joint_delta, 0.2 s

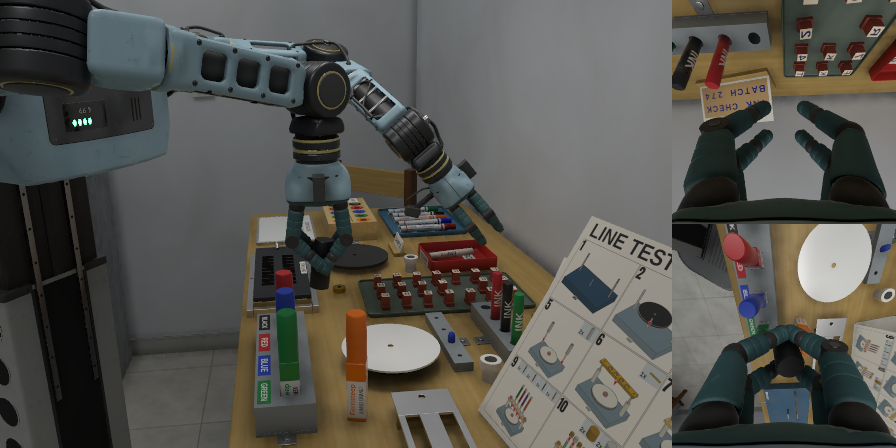R joints 99 10 -106 81 -79 77 -144, 482 13 214, 0 0 -100, 84 54 0, 0, tips 19 0 127, 19 6 132, -19 5 132, -19 -1 127. L joints 87 60 -108 95 43 -61 -4, 598 394 165, 53 35 -77, -53 85 2, 26, tips 19 21 131, 19 -21 131, -19 -21 131, -19 21 131. Torso joints 774. Base. Camera 865 -627 487, -47 84 -29, 88 48 -2

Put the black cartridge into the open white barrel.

Rt499531473i500451441m500452439r500541453 L500366533373609494416499t500501499i500500500m500500500r500500500
